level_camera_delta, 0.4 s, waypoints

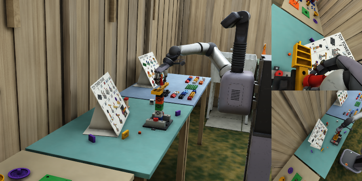R 158 399 1764, 0 100 0, -86 0 -51, 22, tips 14 20 105, 20 54 105, 6 54 106, -9 36 47. Base. Camera 651, 1 25 97, 100 -4 0

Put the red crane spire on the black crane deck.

R499504500501500500486t501513497i499493498m499493498r500499500 B500500500
